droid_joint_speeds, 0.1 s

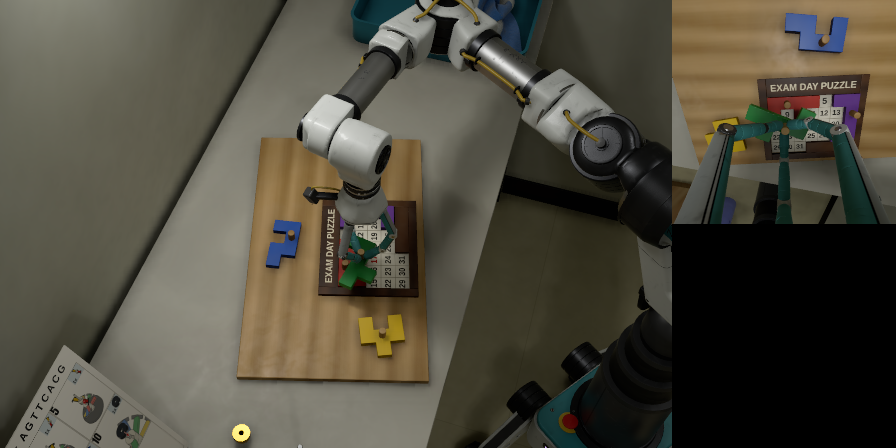R joints 61 91 -47 116 -87 96 5, 390 -414 883, -1 -1 -100, -94 -35 1, 7, tips 0 -8 198, 9 6 199, -9 6 199. Torso joints 248. Camera 889 252 2166, -32 -48 -82, -82 58 -1

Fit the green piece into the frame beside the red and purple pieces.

[0.15, 0.61, -0.46, 0.34, 0.13, -0.41, -1.27, 0.97, 0.000, 0.000, 0.000, 0.000, 0.000, 0.000, 0.000, 0.000, 0.000, 0.002]
